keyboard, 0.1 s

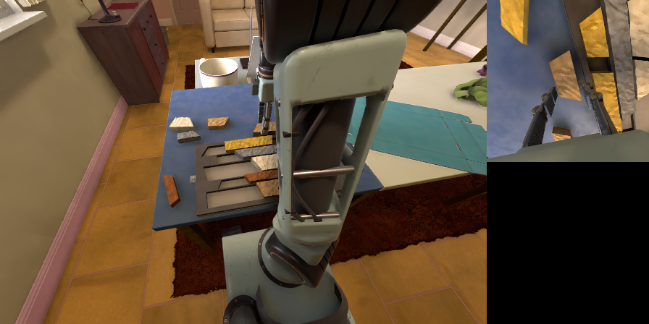R 74 409 477, 0 100 0, 12 0 -99, 55. Base. Camera 1253, 0 81 59, 100 0 0

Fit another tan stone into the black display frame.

> d1
